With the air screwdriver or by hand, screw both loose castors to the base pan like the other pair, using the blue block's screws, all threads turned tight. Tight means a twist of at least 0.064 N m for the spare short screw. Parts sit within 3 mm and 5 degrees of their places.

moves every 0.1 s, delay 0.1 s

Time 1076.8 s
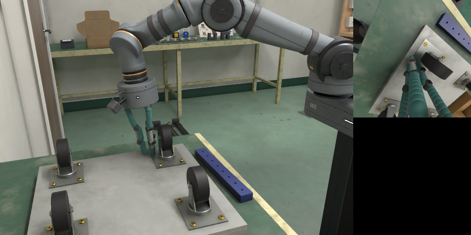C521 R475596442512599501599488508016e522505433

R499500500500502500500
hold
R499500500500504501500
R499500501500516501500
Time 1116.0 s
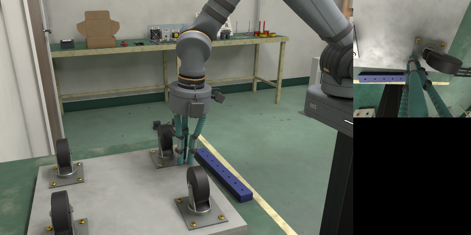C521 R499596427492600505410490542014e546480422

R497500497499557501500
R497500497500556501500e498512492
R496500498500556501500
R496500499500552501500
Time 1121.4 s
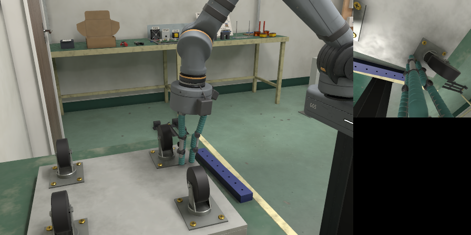C521 R499596428490600500401490493019e546479424

R499500503500467500500
R499500501500489500481
hold
R500500499500502500500
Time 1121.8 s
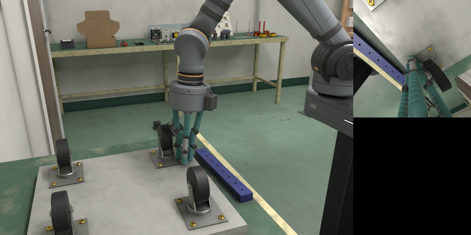C521 R499596429491600496411490455016e544479427

R500500500500503500500
R501500499500506500500
R501500498500525500500
R501500497500545500500
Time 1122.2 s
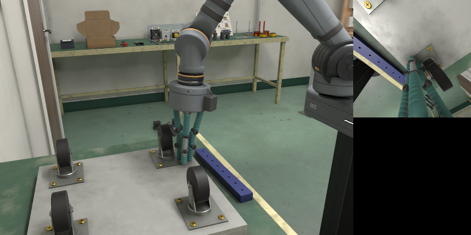C521 R499596429491600496409490460015e544479427

R501500496500554500500
R500500495500556500500
R499500496499556500500
R498500496499556500500
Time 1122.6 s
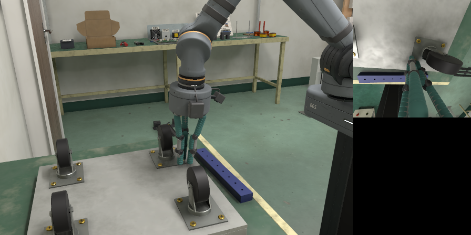C521 R499596427491600505406490532014e546480422

R497500497499556501500
R497500497499556501500
R496500498500556501500e496512495
R496500499500553501500
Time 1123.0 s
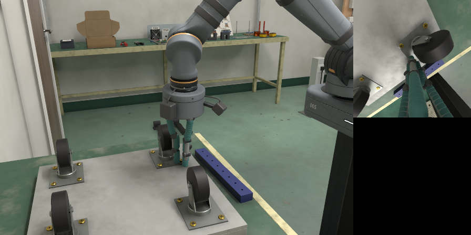C521 R497596426498600510472490595014e544484418

R498499499500533502500
R499499500500511501510
R500499500500502501505
hold
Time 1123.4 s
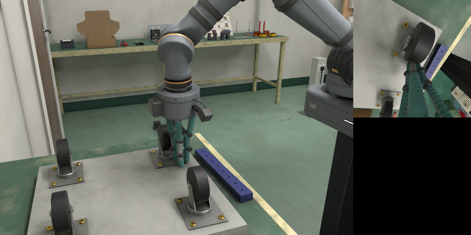C521 R497596426502600510511490599016e543487418

hold
hold
hold
R502501499500476500500
R504501499500452500500
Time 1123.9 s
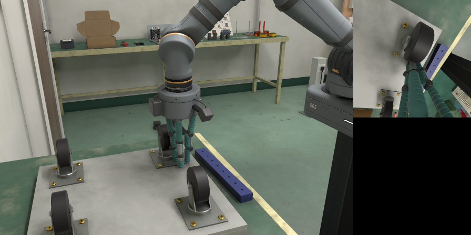C521 R497596426501600510512490599019e543487418

R505500500499443500500
R504500502500443500500
R503500503500443500500
R503499504500443499500
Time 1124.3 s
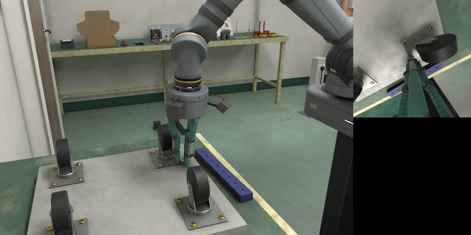C521 R498596426495600508447490584019e546482419

R502499505500444499500e500494511
R501500505500443500500e498496512
R500500505500443500500e494497514
R498500504500447500500e492499513
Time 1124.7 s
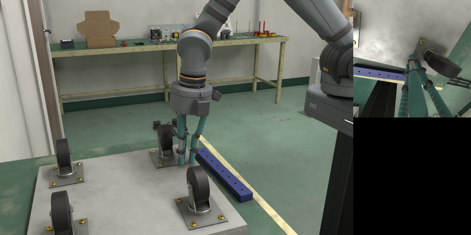C521 R499596428490600501401490504019e546479424

R498501502499467499500
R500500500499489500480
R501500500500500500500
hold
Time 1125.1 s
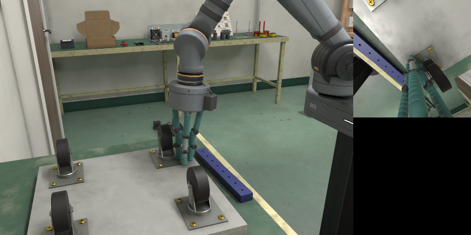C521 R499596429491600495411490455019e544479428

R500500500500503500500
R501500499500506500500
R501500498500525500500
R501500496500545500500
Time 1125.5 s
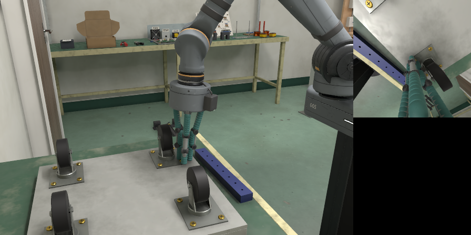C521 R499596429491600496409490460015e544478427

R500500496500554500500
R500500495499556500500
R499500496499556500500
R498500496499556500500
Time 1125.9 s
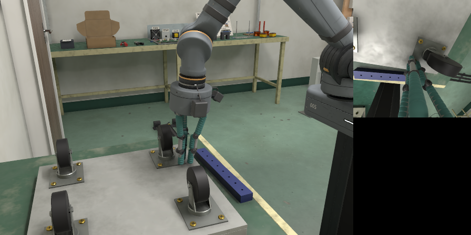C521 R499596427491599504406490532014e546480422

R497500497499557500500
R497500498499557501500
R496500498500556501500e496512495
R496500499500552501500
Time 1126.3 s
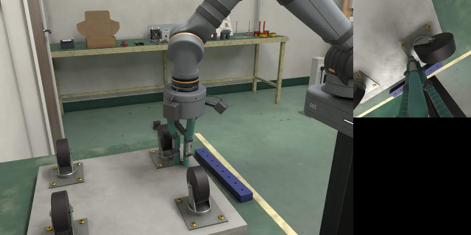C521 R498596426497600509462490592014e544484418

R498500500500532501500
R499500500500511501510
R500500500500502501505
hold
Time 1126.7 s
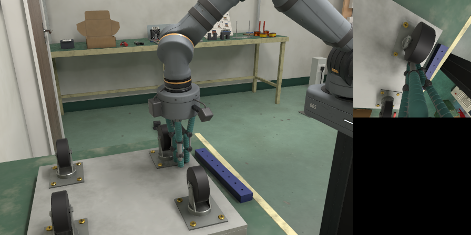C521 R497596426502600510511490599015e542487418

hold
hold
hold
R502500499500476500500
R504500499500452500500
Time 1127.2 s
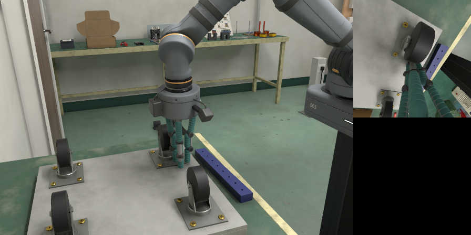C521 R497596426501600510511490599019e543487418

R505500500499444500500
R504500502499443500500
R503500504500443500500
R503499504500443500500
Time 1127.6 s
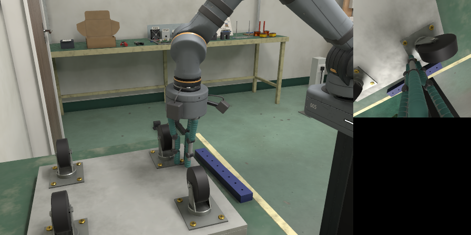C521 R498596426494600507438491578019e546482419

R502499504500443500500
R501500505500444499500e498496512
R499501505500444499500e494498513
R498500504500447500500e492498513
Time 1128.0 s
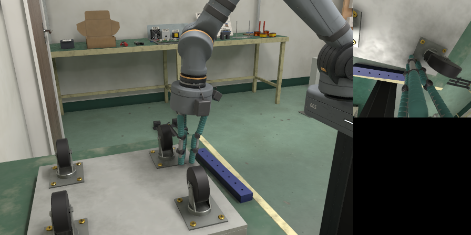C521 R499596428490600501401490504019e546479424

R499500503500467500500e495499508
R500500501500489500480
R501500499500499500500
R500500500500502500500
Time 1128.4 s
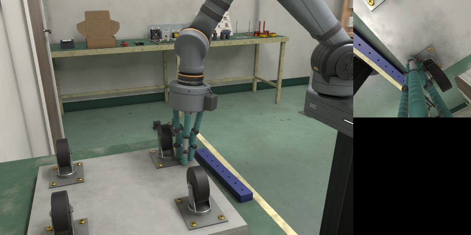C521 R499596429491600496411491455019e544478427

R500500500500503500500
R501500499500506500500
R501500498500525500500
R501500496500545500500
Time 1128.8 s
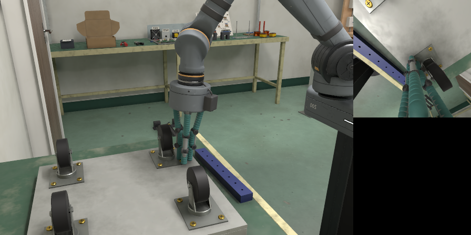C521 R499596429491600497409490460015e544478427

R501500496500554500500
R500500496499556500500
R499500496499556500500
R498500496499556500500
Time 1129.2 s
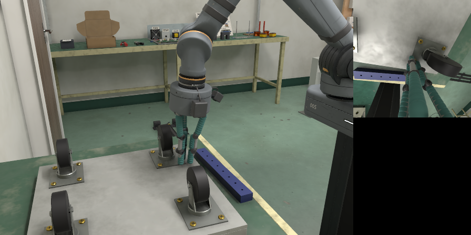C521 R499596427491600504406490532014e546480422

R497500497499556501500
R497500497499556501500e498511494
R496500498499556501500
R496500499500553501500
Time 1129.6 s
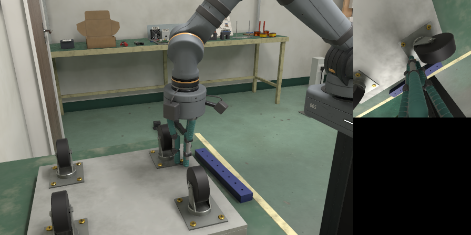C521 R498596426497600509462490592014e545484418

R498500500500533501500
R499500500500511501510
R500500500500502501505
hold
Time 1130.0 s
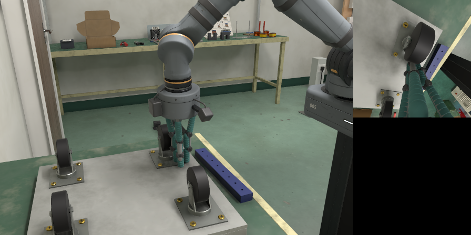C521 R497596426502600509511490599016e542487418

hold
hold
hold
R502500499500476500500
R504500499500452500500
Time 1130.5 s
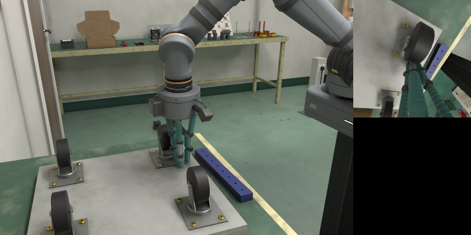C521 R497596426501600510512490599020e543487418

R505500500500443500500
R504500502500443500500
R504500503500443500500
R503500504500443499500e503493509
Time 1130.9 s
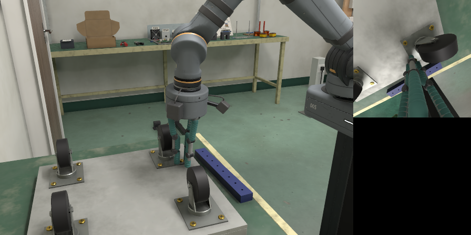C521 R498596426494599508438490578019e546482419

R502500505500444499500
R501500505499444500500
R499500505499443500500
R498500505500447500500
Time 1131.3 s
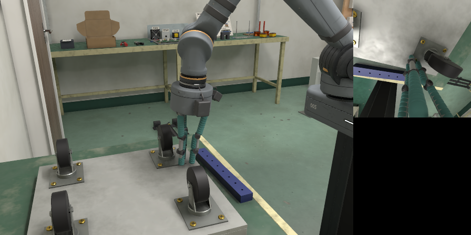C521 R499596428490600500401490504019e546479424

R498500502500467500500
R500500500500489500480
hold
R500500500500502500500
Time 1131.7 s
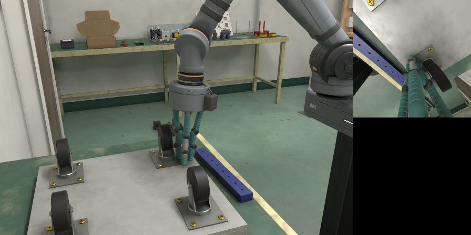C521 R499596429491600496411490455018e544478428

R500500500500503499500
R501500499500506500500
R501500498500525500500
R501500496500545500500
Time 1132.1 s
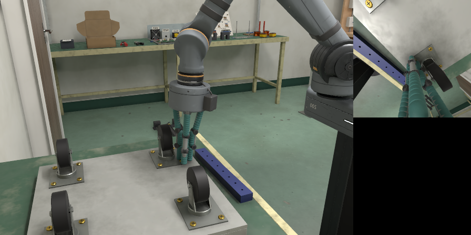C521 R499596429491600496409490460015e544478427

R501500496500554500500
R500500496499556500500
R499500496499556500500e503509488
R498500496499556500500
